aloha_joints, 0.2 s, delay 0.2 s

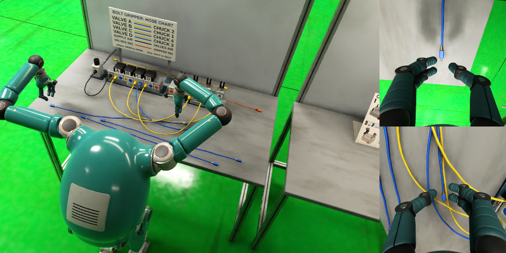R joints 136 73 -84 107 111 -92 53, 489 -171 86, 0 0 -100, 98 20 0, 23, tips 0 -20 145, 12 19 146, -12 19 147. L joints 141 130 -95 105 101 -104 7, 350 554 82, 1 -1 -100, -100 -4 -1, 22, tips 0 20 145, 12 -19 146, -12 -19 146. Torso joints 323. Base. Camera -707 -496 1293, 67 14 -73, 29 -95 8
[2.458, 2.263, -1.665, 1.825, 1.771, -1.808, 0.121, 0.18, 0.000, 0.020, 0.145, 0.012, -0.019, 0.146, -0.012, -0.019, 0.146, 2.373, 1.269, -1.472, 1.869, 1.942, -1.599, 0.916, 0.18, 0.000, -0.020, 0.145, 0.012, 0.019, 0.146, -0.012, 0.019, 0.147, 0.323, 0.000, 0.000, 0.000]

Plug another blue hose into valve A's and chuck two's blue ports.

[2.441, 2.258, -1.683, 1.851, 1.755, -1.779, 0.149, 0.18, 0.000, 0.021, 0.146, 0.012, -0.020, 0.147, -0.012, -0.020, 0.147, 2.372, 1.267, -1.473, 1.867, 1.942, -1.599, 0.913, 0.18, 0.000, -0.020, 0.145, 0.012, 0.020, 0.147, -0.012, 0.019, 0.147, 0.323, 0.000, 0.000, 0.000]
